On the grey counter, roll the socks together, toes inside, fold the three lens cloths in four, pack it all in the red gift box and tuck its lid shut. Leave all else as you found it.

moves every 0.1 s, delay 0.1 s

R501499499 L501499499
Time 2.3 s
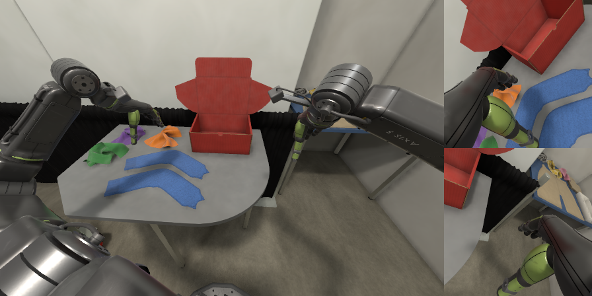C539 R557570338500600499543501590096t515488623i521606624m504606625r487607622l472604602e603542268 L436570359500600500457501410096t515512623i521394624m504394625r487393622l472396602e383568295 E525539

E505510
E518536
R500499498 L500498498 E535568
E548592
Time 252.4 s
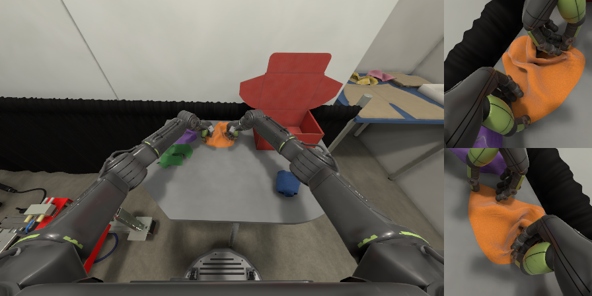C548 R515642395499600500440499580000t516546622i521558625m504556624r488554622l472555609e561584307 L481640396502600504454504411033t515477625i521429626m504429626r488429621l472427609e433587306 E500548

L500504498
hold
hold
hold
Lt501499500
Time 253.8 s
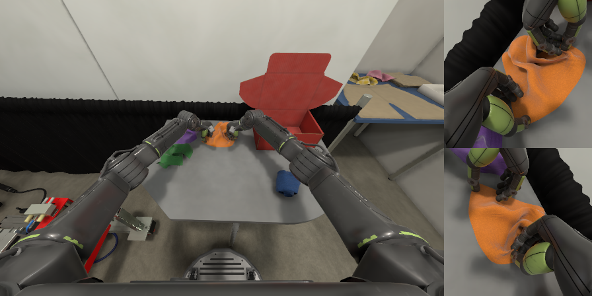C548 R515642395499600501440499580000t516546622i521558625m504556624r488554622l472555609e560584308 L481640397502600504454504411033t515478624i521429626m504429626r488429621l472427609e433587306 E500548

L501502501t500504500i500497500m500497500r500497500l500497500
L501502501i500498500m500498500r500498500l500498500
L501502501t500505500i500496500m500496500r500496500l501496500
L501502501t500504500
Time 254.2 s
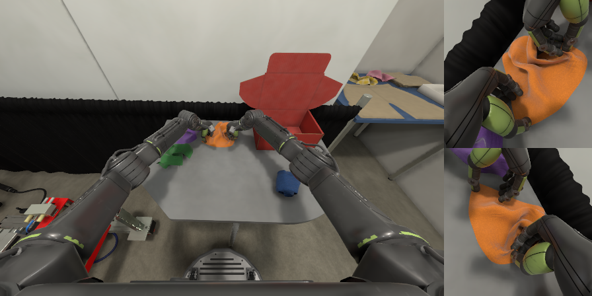C548 R515642395499600501440499580000t516546622i521558625m504556624r488554622l472555609e560584308 L481640397502600504454504411040t515481624i521426626m504426626r488425622l472423609e435586307 E500548

hold
Lt501502500l500499500
L500501498
hold
Lt501500501
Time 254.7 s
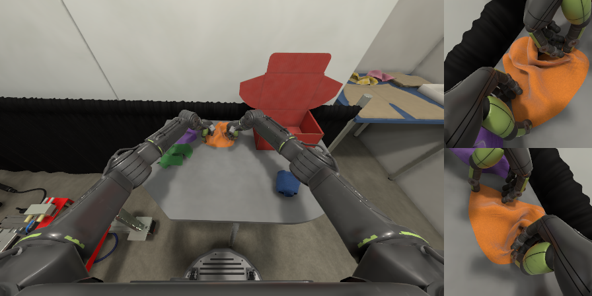C548 R515642395499600500440499580000t516546622i521558625m504556624r488554622l472555609e561584307 L482640398502600504454504411047t515485624i521423626m504423626r488423622l473421609e436586307 E500548

L500502498
L500503498499500500500
L500504498t501499500
L500505498499500501500
L500505498499500501500
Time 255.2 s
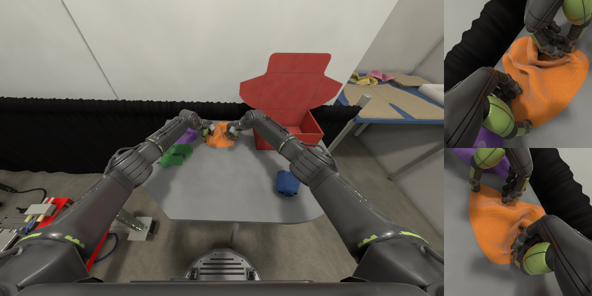C548 R515642395499600501440499580000t516546622i521558625m504556624r488554622l472555609e561584308 L482640398501600503454503411046t515485624i521423626m504423626r488423622l473421609e437585308 E500548

Lt501498500
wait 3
Lt501497500
hold
Lm501500499
Lt501496500
hold
hold
L499504498500500500500m499500500
L500504498499500501500t501496500i499500499
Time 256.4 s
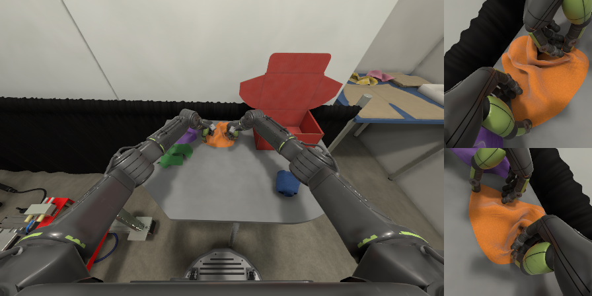C548 R515642395499600501440499580000t516546622i521558625m504556624r488554622l472555609e560584308 L482640398500600502454502411046t515484624i521423626m505423625r488423622l473421609e438585308 E500548

hold
L499504498499500500500m500500501
L499504498
hold
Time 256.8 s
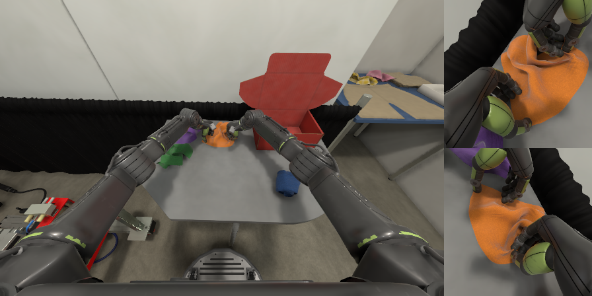C548 R515642395499600501440499580000t516546622i521558625m504556624r488554622l472555609e560584308 L482640398500600500454500411043t515482624i520423625m504423625r488423622l473421609e439584308 E500548

Lt500499500
Li501500501
Lt500498501i501501501m500501501r500502500l500501500
Lt500494499i500502500m500501500r500505500l500506500
Lt501485497i500507499m500504499r500506500
L499505497t501480495i500510498m500506498r500505500l500506500
Lt501488497i500507499m500504499r500503500
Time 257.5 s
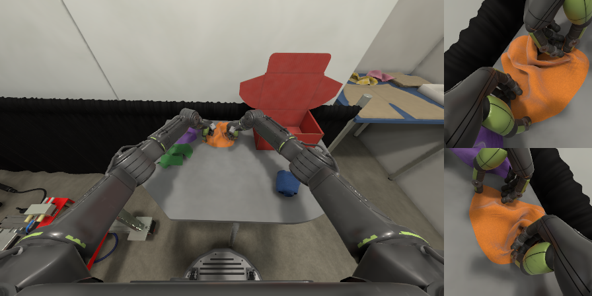C548 R515642395499600501440499580000t516546622i521558625m504556624r488554622l472555609e560584308 L482640399500600501454501411036t515477624i521425625m504425625r488427622l473425609e439584308 E500548

Lt499510502i500499501m500500501r500501500l500499500
L499504497t499512504i500497502m500499502r500499500l500499500
Lm500500502r500499500
L499505497t500504501
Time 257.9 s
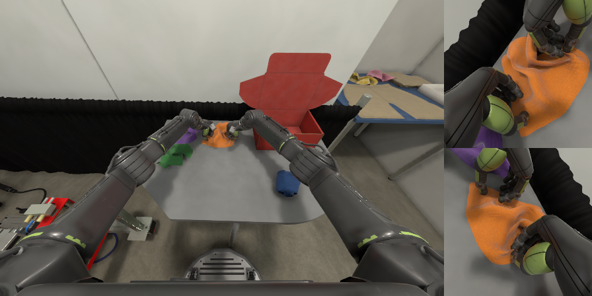C548 R515642395499600501440499580000t516546622i521558625m504556624r488554622l472555609e561584308 L482640399501600501454501411028t515473623i521431624m504429624r488429622l473426609e439584308 E500548

Lt500504501i500497501
Lt500505501
Lm500499501
Lt500505501i500496501
Lt500506500i500495500m500497500r500499500l500499500
R500498499 L498501496t500507500i501494500m500496500
R500497499 L498493496500500501500
